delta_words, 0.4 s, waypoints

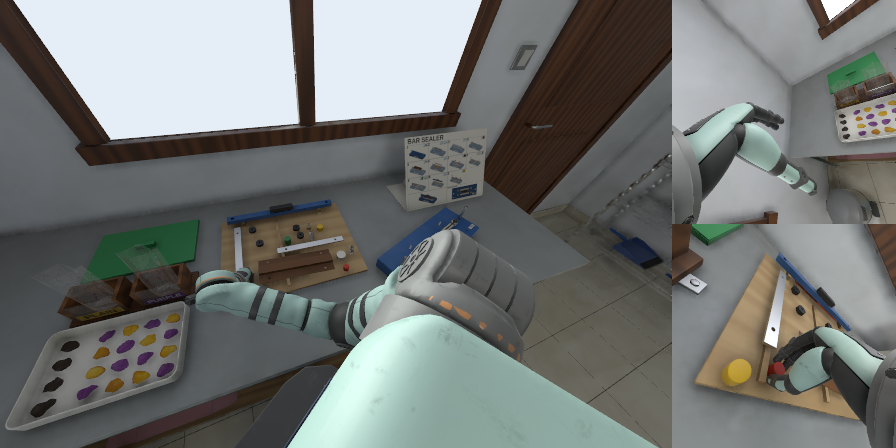R -237 625 324, 0 100 0, 6 0 100, 14, tips 13 25 104, 20 53 105, 5 51 106. L -491 106 -114, 0 100 0, 79 0 -62, 81, tips 13 10 103, 18 -89 104, 3 -90 105. Base. Head -52 44. Camera 1450, 3 72 70, 100 -4 0

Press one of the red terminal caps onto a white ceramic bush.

R right 0 close 14t501506498i499498499m500497498 L right 0 tipaway 0
